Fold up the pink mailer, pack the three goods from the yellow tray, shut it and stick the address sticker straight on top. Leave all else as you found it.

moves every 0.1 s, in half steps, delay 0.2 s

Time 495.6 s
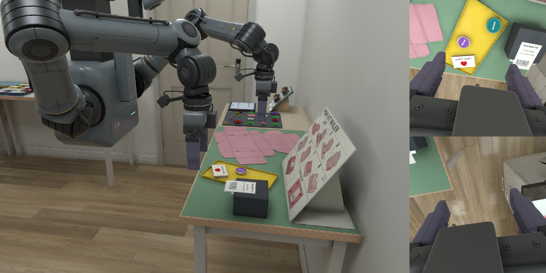C522 R495585420500600500483500401094e428506387 L550586510500600500483500402094e493509561

hold
R500498500 L500498500
R500490500e500490500 L500490500e500490500
R500480500e500480500 L500480500e500478500
R500470500e500470500 L502470499e500470500
R500464500e500464500 L500462500e500464500
R500456500e498458501 L500454500e499458498
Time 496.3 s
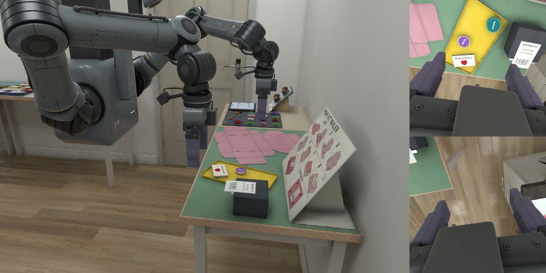C522 R495583420500600500483500401094e428503387 L550584510500600500483500402094e493507561

R500450500e498456504 L500450500e498456497
R500454500e500458503 L500456500e499458498
R500458500e500460500 L500460500e500460500
R500460500e500460500 L500460500e500460500
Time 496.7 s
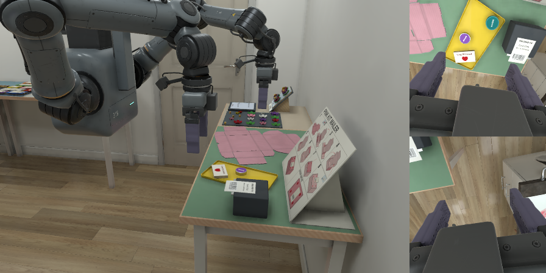C522 R495573420500600500483500401094e428494387 L550574510500600500483500402094e492498560

R500462500e500460500 L500462500e500460500
R500462500e500460500 L500462500e500460500
R500458500e500460500 L500460500e500460500
R500460500e500460500 L500460500e500462500
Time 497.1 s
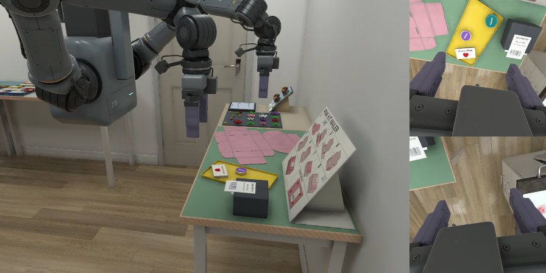C522 R495565420500600500483500401094e428485388 L550566510500600500483500402094e492489560

R500464500e502462499 L500462500e501462502
R500462500e500460500 L500462500e500460500
R500458500e500458500 L500458500e500458500
R500456500e500458500 L500458500e500458500
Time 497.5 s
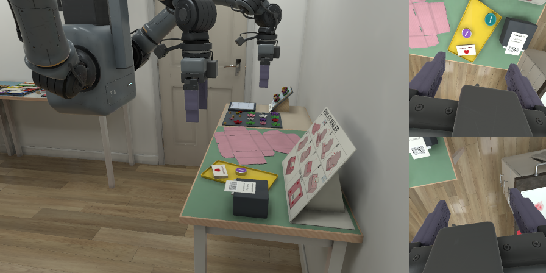C522 R495555420500600500483500401094e428477387 L550556510500600500483500402094e492480560

R500458500e500460500 L500460500e500460500
R500464500e500462500 L500462500e500462500
R500464500e500462500 L500462500e500462500
R500462500e502462499 L500464500e501462502
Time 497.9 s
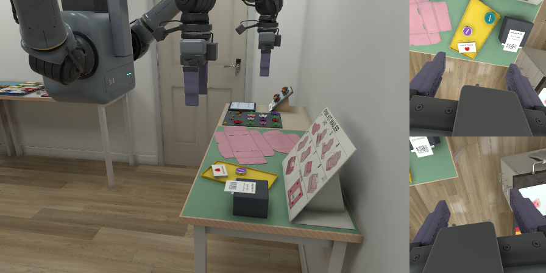C522 R495545420500600500483500401094e428467388 L550547510500600500483500402094e492471560

R500458500e500460500 L500460500e500460500
R500460500e500460500 L500460500e500460500
R500460500e500460500 L500460500e500460500
R500462500e500460500 L500460500e500460500
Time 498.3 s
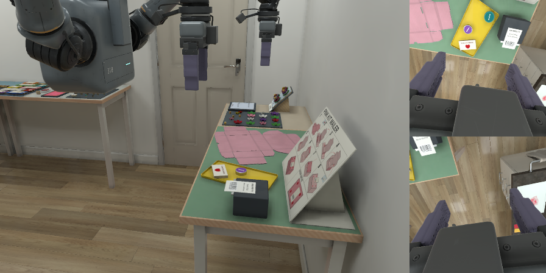C522 R495537420500600500483500401094e428459387 L550538510500600500483500402094e492462560

R500466500e502462499 L500466500e501462502
R500474500e504466495 L500474500e505466504
R500484500e502478496 L500484500e505478504
hold
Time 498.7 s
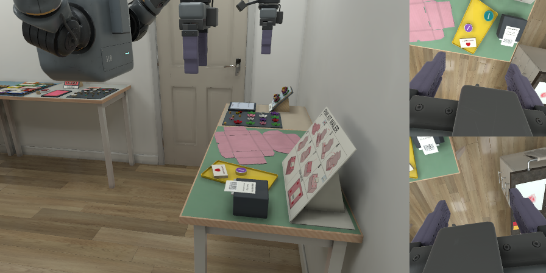C522 R495528420500600500483500401094e428450387 L550529510500600500483500402094e492454560

hold
hold
hold
L500498500
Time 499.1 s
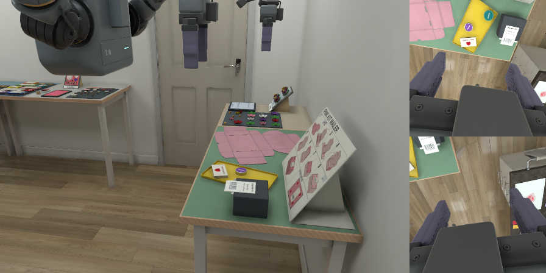C522 R495527420500600500483500401094e428447387 L550528510500600500483500402094e493451561

hold
B500504499
B501511497
B501519494
B502527491
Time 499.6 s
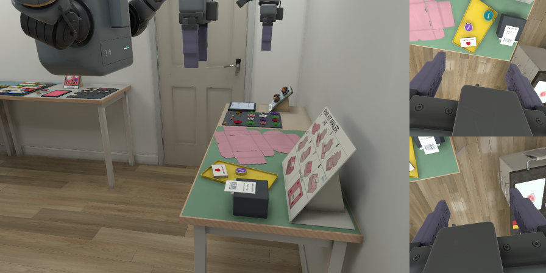C522 R495526420500600500483500401094e428447387 L550527510500600500483500402094e493451561

B503534489
B503541488
B503547486
B504553484
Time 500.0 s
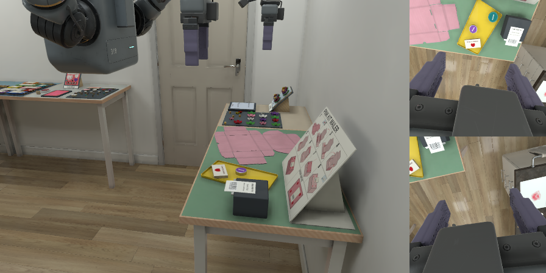C522 R496526429500600500480500402094e428447398 L553527517500600500480500402094e497451570

B505557482
B505561481
B505565480
B505567479
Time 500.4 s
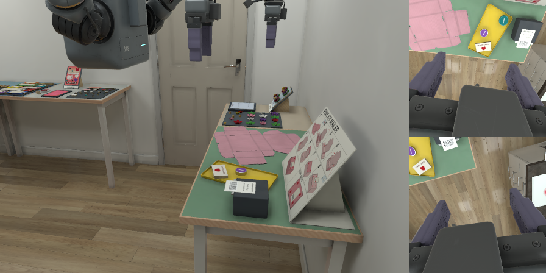C522 R498526447500600500476500403094e428447419 L559527532500600500475500403094e506451587

B506568478
B506569478
B505569479
B505568479
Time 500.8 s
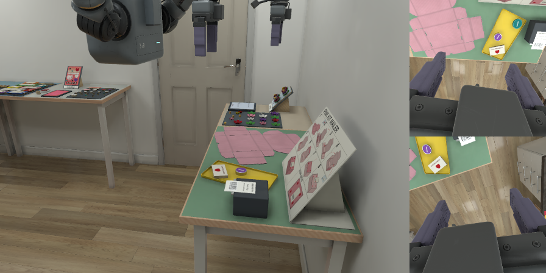C522 R501526470500600500469500405094e430447447 L568527551500600500469500405094e519451610

B506566479
B505563480
B505560482
B504555483
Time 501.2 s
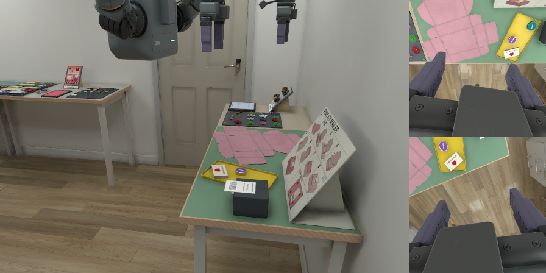C522 R507526493500600500463500407094e434447475 L578527570500600500463500407094e533451631

B504549485
B503543486
B503537488
B502531490
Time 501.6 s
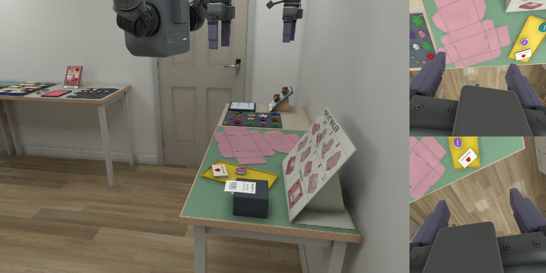C522 R512526512500600500458500409094e439447497 L588527585500600500458500409094e546451649

B501523493
B501515496
B501507498
hold
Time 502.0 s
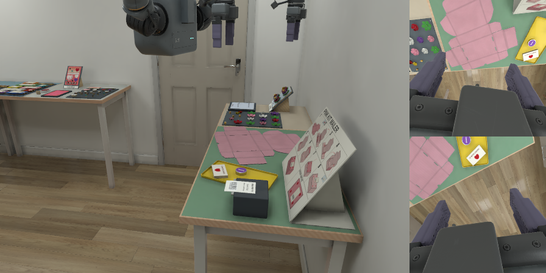C522 R516526522500600500455500410094e442447510 L594527593500600500455500411094e553451658

hold
hold
hold
hold
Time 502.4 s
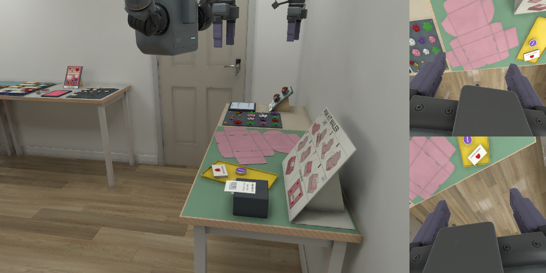C522 R516526523500600500455500411094e442447512 L594527594500600500455500411094e555451659

R499502498
R499504496502500499500
R500508493505502497500
R499512488507502495500
R499518484508502494500
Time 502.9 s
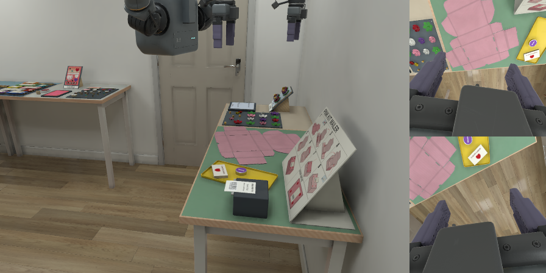C522 R516527523501600501455501411094e442448511 L594527594500600500455500411094e555451659

R497524482511504495500e479520483
R496528481513504494500e475524481
R497532478513504491500e468534476
R496538476516506489500e464542474
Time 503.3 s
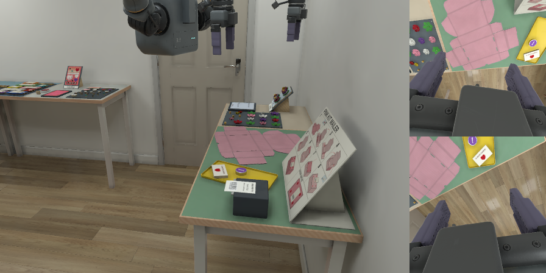C522 R516531519505600508453510412094e438452507 L594527594500600500455500411094e555451659

R494544477518506487500e461548471
R495550479520506486500e461554471
R495558482520508486500e459562473
R495562486521510485500e457570474
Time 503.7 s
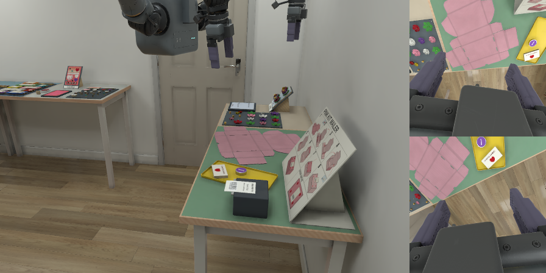C522 R515540514514597521451525417094e431461502 L595527594500600500455500411094e555451659

R494568492523510481500e451576478
R496572498523510481500e450582481
R496578505525512480500e456592487
R499580513525512480500e454596491
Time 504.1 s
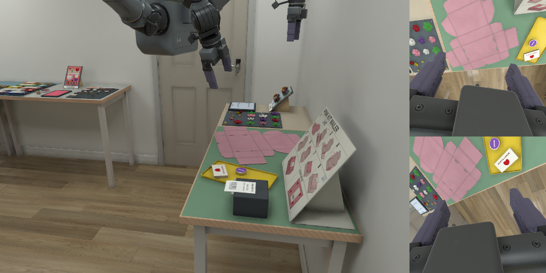C522 R514555512528589536450545426094e421476496 L594527594500600500455500411094e555451659

R502582523527514479500e458598500
R506584533528514480500e460604501
R510582542527516479500e462612509
R513582547525518480500e465612520
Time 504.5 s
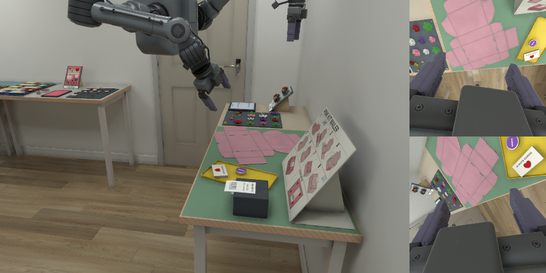C522 R514571515543577547452564440094e411496494 L595527594500600500455500411094e555451659

R519580548521518481500e471610528
R528582544515518482500
R537586535508518487500
R545594529497516492500
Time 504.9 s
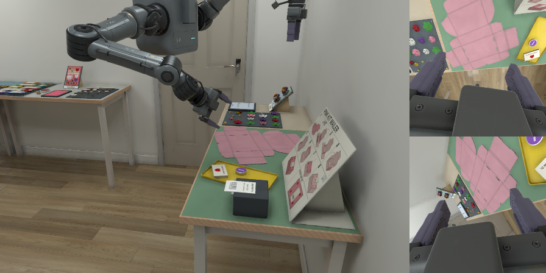C522 R517591526562557554457582462094e404521498 L594527594500600500455500411094e555451659

R554598525486510498500
R560596524480502502500
R563586527475496506500
R563576534473490507500e579558518
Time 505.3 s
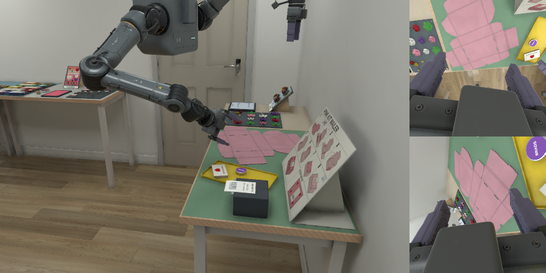C522 R528612532569556546458582462094e407546506 L594527594500600500455500411094e555451659

R563566541471484508500
R563556544470480509500
R560548548469476507500
R560538548467474506500
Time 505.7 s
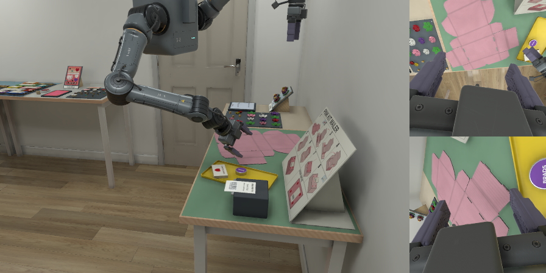C522 R543629541562568539459570442094e425560511 L594527594500600500455500411094e555451659

R558526545466472507500e595512514
R554518543466472507500e594502512
R552510537466472504500e587498517
R547506533466472504500e581494519
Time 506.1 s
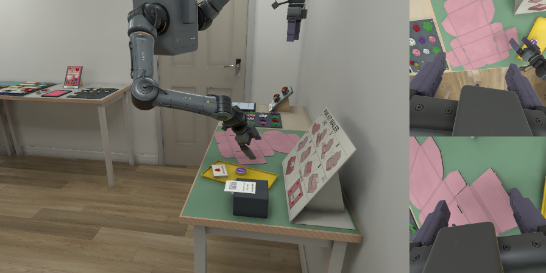C522 R556636551551580532471551419094e445566516 L594527594500600500455500411094e555451659

R544500525468472503500
R540496519471474503500
R536492514471478503500
R532490511472480502500
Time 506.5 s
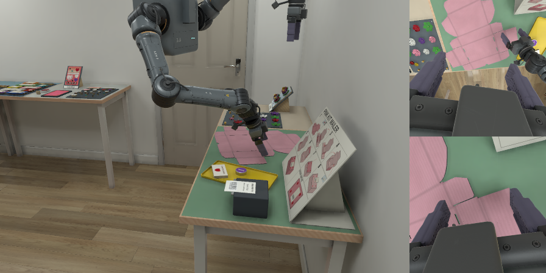C522 R566637558543588521489528404094e464565520 L595527594500600500455500411094e555451659

R527490508477482502500
R522490504481486501500
R518490502484488499500
R514492502487492499500e524486503
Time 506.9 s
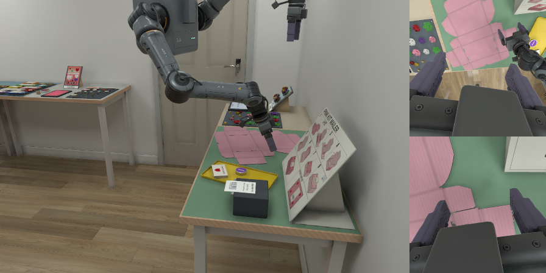C522 R573635560539592509504508400094e476562523 L595527594500600500455500411094e555451659

R508496501493496500500
hold
R499500498498500501500
hold
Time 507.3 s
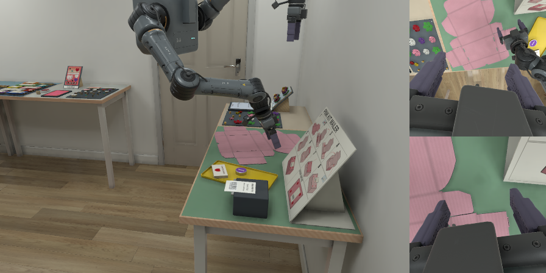C522 R576634560539592504509500400094e481560524 L595527594500600500455500411094e555451659

hold
hold
L500502500
L500506500
L500516500
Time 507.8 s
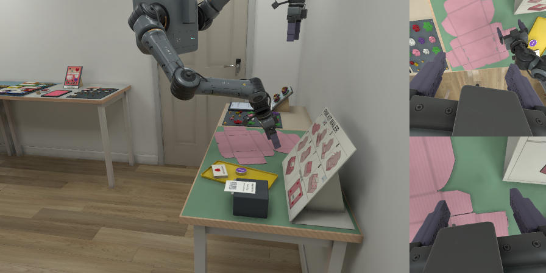C522 R576634560539592503509500400094e481559524 L594527594500600500455500411094e555451659

L498530501501502502500
L498542501
L497552502501502502500e528532505
L495562503502504503500e533542506
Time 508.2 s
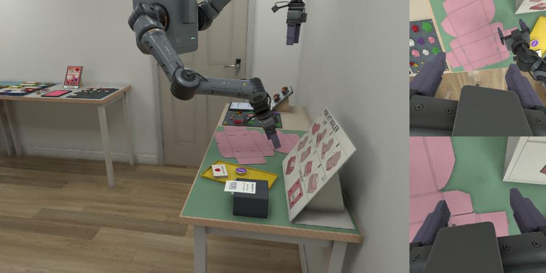C522 R576634560539592503509500400094e481559524 L594532594500600501454500411094e556453659

L492572503e536548506
L491580504500504503500e536552509
L487588506500504503500e536560514
L483592507500504503500e538568515
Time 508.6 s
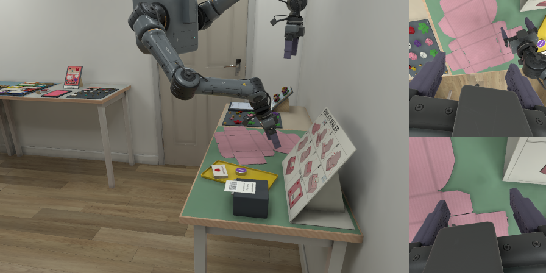C522 R576634560539592503509500400094e481559524 L593547594498600502452500412094e563461660

L479596508e537574518
L478598510497502500500e535580522
L475600513496502501500e532586524
L471598515496500501500e527588528
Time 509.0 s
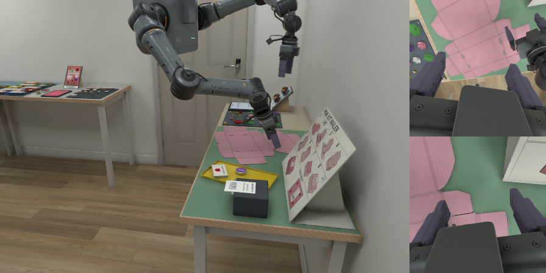C522 R576634560539592503509500400094e481559524 L589568596496600501450499414094e571476663

L468596517494498499500e522592536
L466594521493498497500e516598540
L468590525495496496500e509600540
L469586529494494495500e502598545
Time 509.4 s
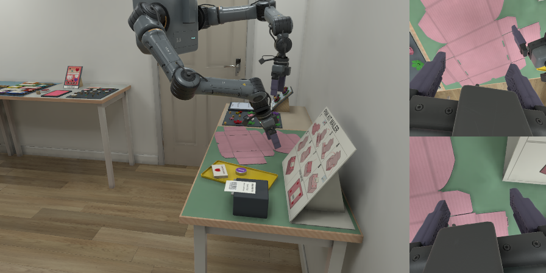C522 R576634560539592503509500400094e481559524 L583590600496600498450496413094e577496670

L469580532494492495500e495594552
L472576537494490492500e488592552
L475570542496488491500e482588554
L479562547496488491500e477580558
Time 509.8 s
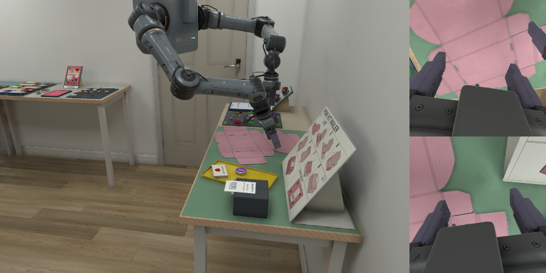C522 R576634560539592503509500400094e481559524 L576608606501600493454494411094e578517679

L481556550496488488500e472574561
L485550555498486487500e466568560
L487544558501486487500e464560557
L488538560501486487500e463550555
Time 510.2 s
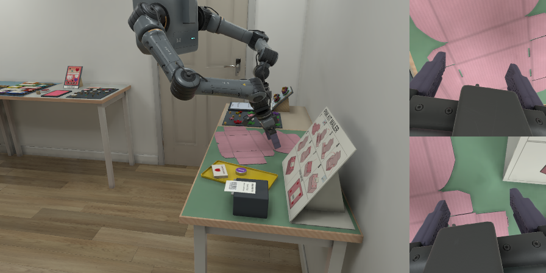C522 R576634560539592503509500400094e481560524 L571622617510599491463495407094e573536692

L491532560501486484500e463544555
L494526561504488485500e462538551
L495522559504490485500e463530548
L496516557504490485500e464524547
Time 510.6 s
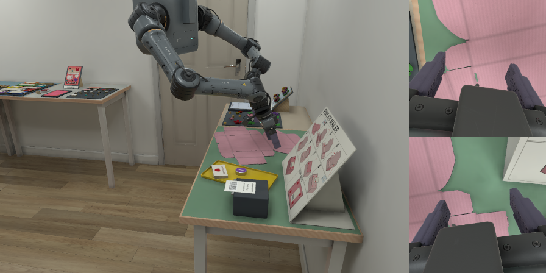C522 R576634560539592503509500400094e481559524 L569630630521597494473500404094e565547705

L495512555504490488500e467520540
L497508548505492489500e471516535
L499506544505494489500e475512530
L499504537505494489500e481508525
